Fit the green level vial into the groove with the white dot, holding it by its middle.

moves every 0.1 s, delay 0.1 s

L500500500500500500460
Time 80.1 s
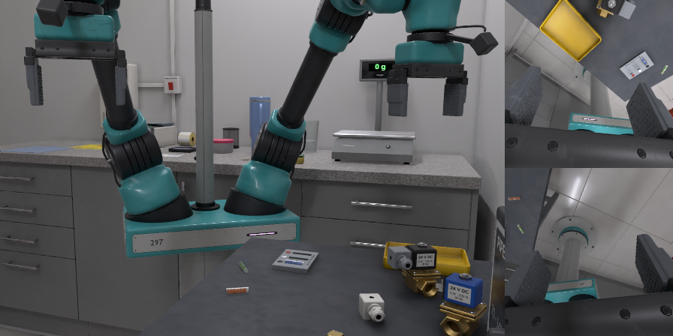C508 R444501411500600499404500473094 L572506443500600501404500472094

L491505501500500500460
L478514502500500500460
L467521502500500500460
L460525503500500500462
L456526503
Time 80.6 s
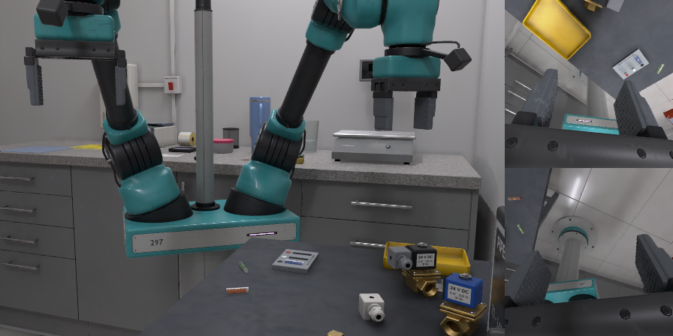C508 R444501411500600499404500473094 L562513444500600501404500472059

L456526503500499500500
L456527503
L457528503
L457528503
L457528504
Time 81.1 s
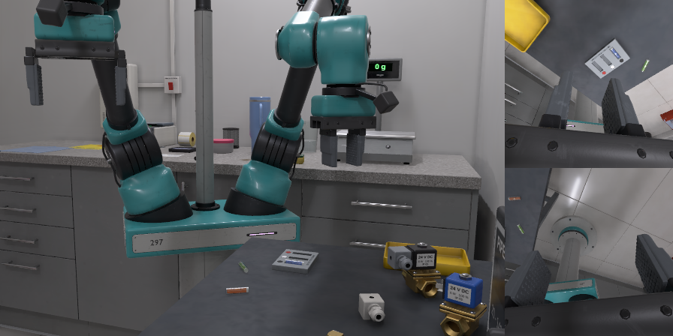C508 R444501411500600499404500473094 L537528447501600501404501471035

L456530504
L459530503499499501500
L459532503
L459534503
L462536503
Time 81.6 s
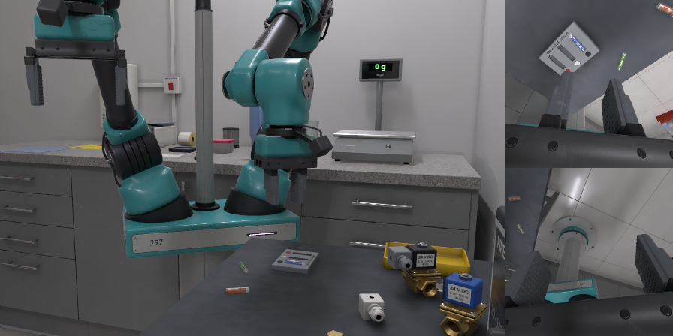C508 R444501411500600499404500473094 L512548449500600500404500471035

L466537503
L473537502
L482532501
L491523500
L496514501500499500500
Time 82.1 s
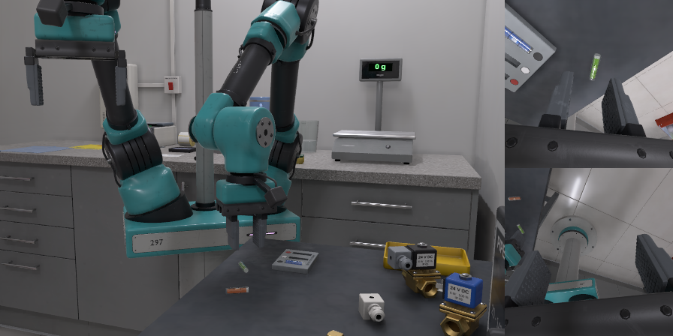C508 R444501411500600499404500473094 L499564450500600500404500471035

L500506501
L500502500
hold
hold
L501501499500500500489
L501506496
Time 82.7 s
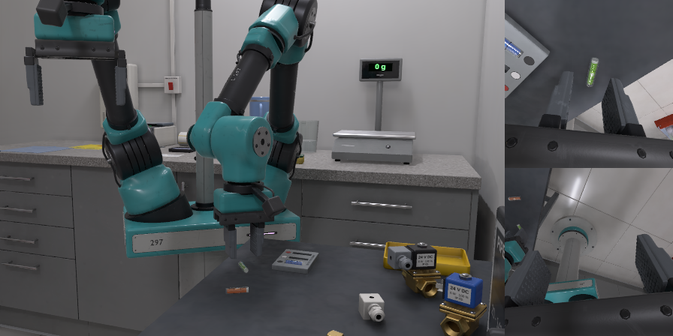C508 R444501411500600499404500473094 L499567450500600500405500470035

L500510494
L500511495
L500510497500499500500
L500507499
L500503500
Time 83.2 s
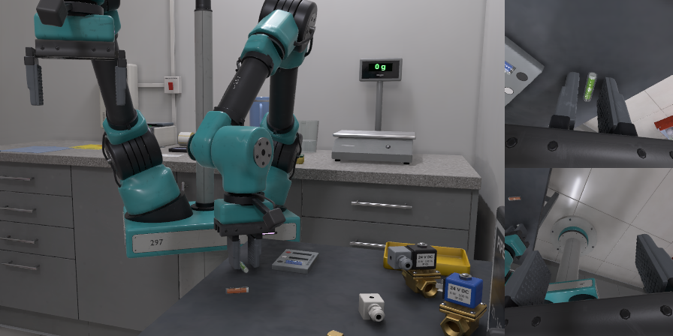C508 R444501411500600499404500473094 L499572448500600500405500469024

hold
L500500500500500500476
hold
hold
hold
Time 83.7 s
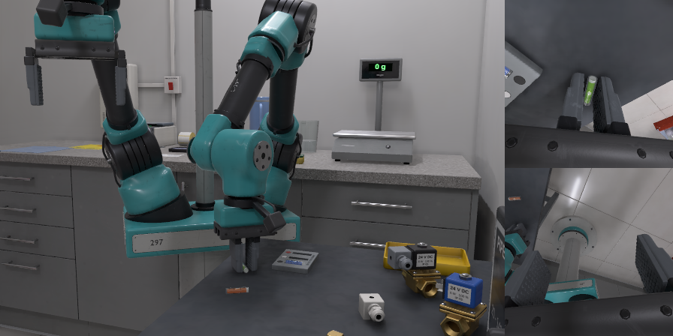C508 R444501411500600499404500473094 L499573448500600500405500469009

hold
hold
L502493501500494500500
L505486502500488500500
L511484504500485500500
L517485505500483500500
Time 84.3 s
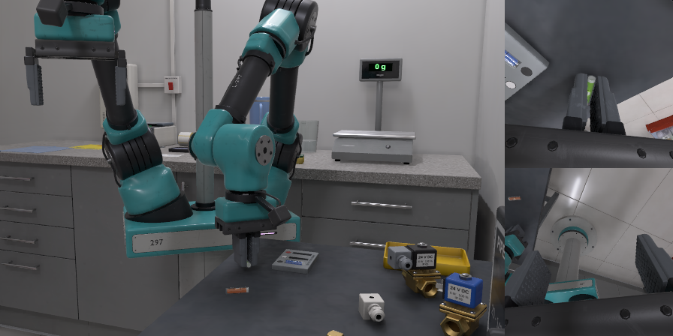C508 R444501411500600499404500473094 L501569449500600500409500458008

L520488506500483500500
L522493507500483500500
L524496508500482500500
L523498508500483500500
L523500508500483500500
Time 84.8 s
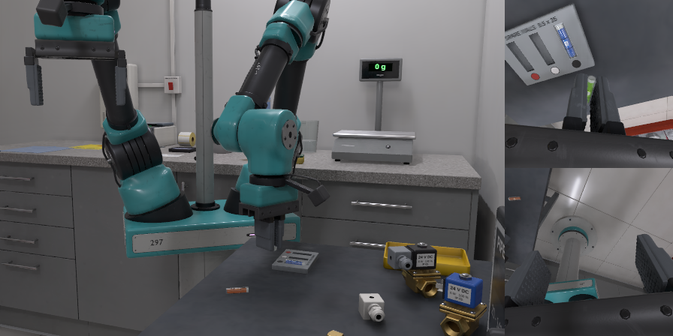C508 R444501411500600499404500473094 L511564452500600500426500433008

L523503507500483500500
L520505506500482500500
L516507505500483500500
L510507503500484500500
L505506501500486500500
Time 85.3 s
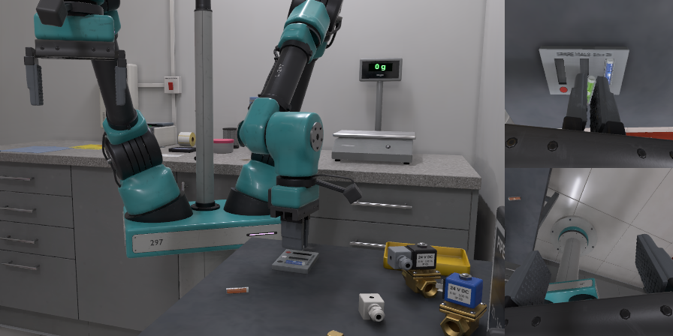C508 R444501411500600499404500473094 L523566456500600500452500412008

L502505501500491500500
hold
L500501500500499500500
hold
hold
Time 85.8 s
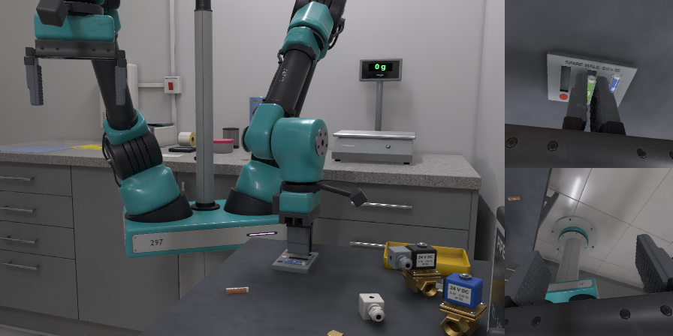C508 R444501411500600499404500473094 L524568456500600500466500406008

L500503500
L499505500
L499506500
L500504500
L500503499
L500502499
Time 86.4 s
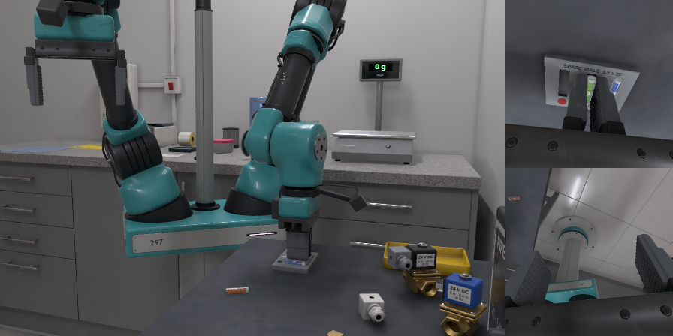C508 R444501411500600499404500473094 L524570456500600500466500406008

hold
hold
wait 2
L500500501500500500510
L500500500500500500507
hold
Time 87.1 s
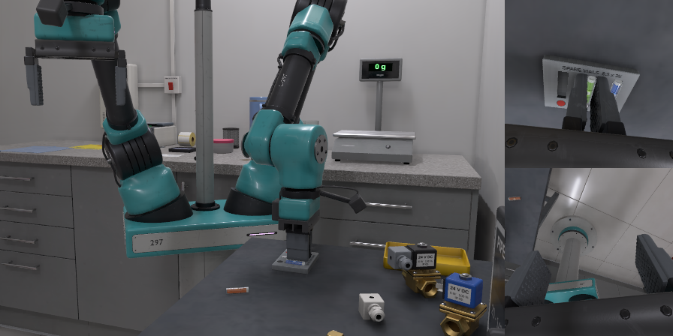C508 R444501411500600499404500473094 L524571456500600500466500406013

L500500500
L500499500
L500494500
L500487500500500500525
L498476501
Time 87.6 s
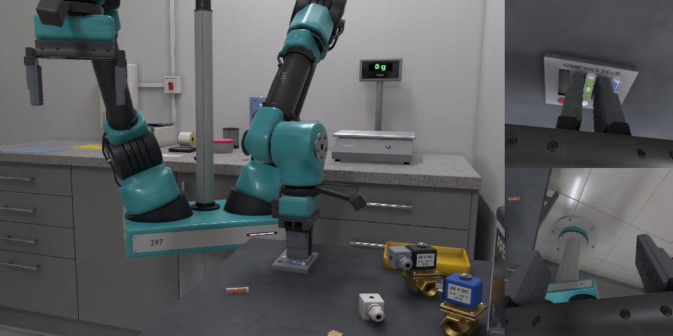C508 R444501411500600499404500473094 L524568456500600500466500406021

L496467502500500500540
L492460502500500500540
L490462503500500500540
L490469504500500500540
L492478503500500500537
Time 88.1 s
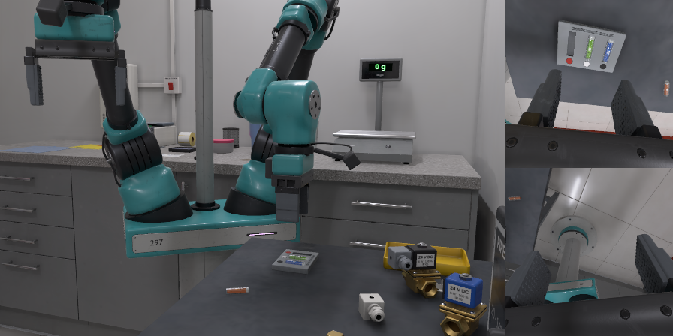C508 R444501411500600499404500473094 L520550457500600500466500406061

L495490501
L499497500
hold
hold
hold
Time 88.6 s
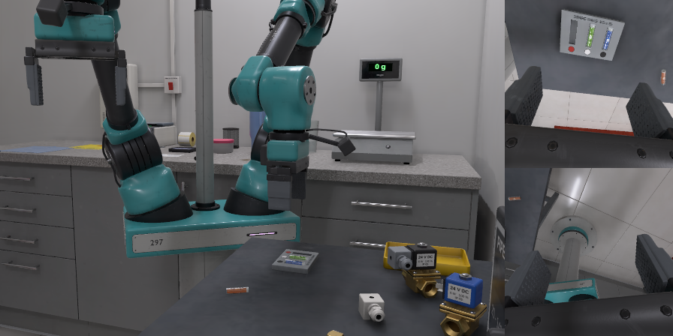C508 R444501411500600499404500473094 L519546458500600500466500406094

hold
hold
hold
hold
hold
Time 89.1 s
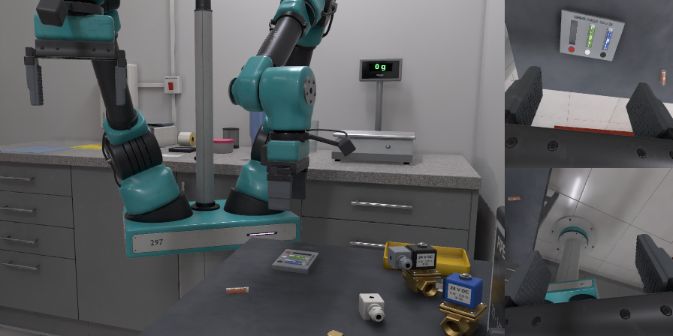C508 R444501411500600499404500473094 L519546458500600500466500406094

hold
hold
hold
hold
hold
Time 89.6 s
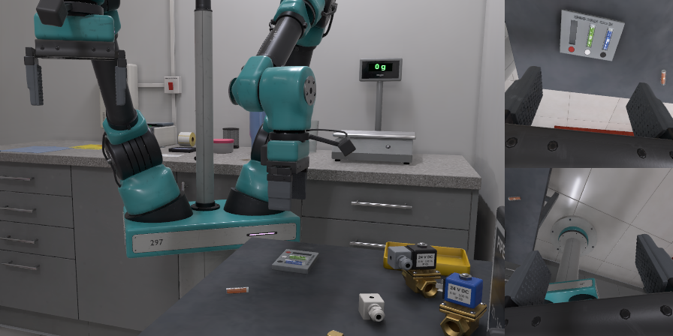C508 R444501411500600499404500473094 L519546458500600500466500406094

done
